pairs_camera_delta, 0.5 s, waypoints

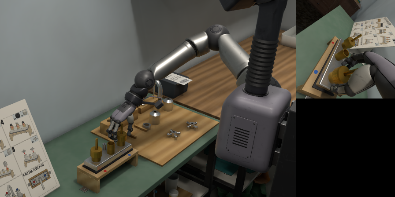R -89 125 1539, -7 89 45, -77 24 -59, 47, tips 13 9 105, 20 68 105, 5 69 105, -8 34 55. Base. Camera 928, 7 -89 -45

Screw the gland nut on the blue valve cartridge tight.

position x=+0 y=+0 z=+0 rotation rx=+3.4 ry=-44.1 rz=-22.3 grip=+1 thumb thumb_x=+0 thumb_y=-1 thumb_z=+0 index index_x=+0 index_y=+0 index_z=+0 middle middle_x=+0 middle_y=+0 middle_z=+0 ring ring_x=+0 ring_y=+0 ring_z=+0 | base forward=+0 left=+0 turn_left=+0.0
